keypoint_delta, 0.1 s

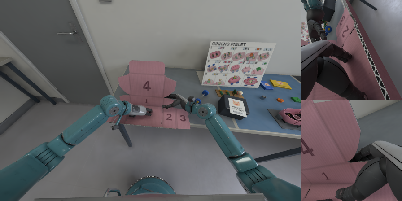R 80 459 374, -92 38 6, 14 19 97, 59, tips 15 9 125, 21 84 125, 4 82 125. L -62 510 322, -2 92 38, -99 2 -12, 96, tips 15 13 123, 22 -106 124, 5 -106 125. Base. Camera 1284, 0 76 65, 100 0 0

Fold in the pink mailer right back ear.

R527513514500494498500511484t500500500i500500501m501499500 L500509500506499499492500497t506491503i502500500m499501500 B500500500
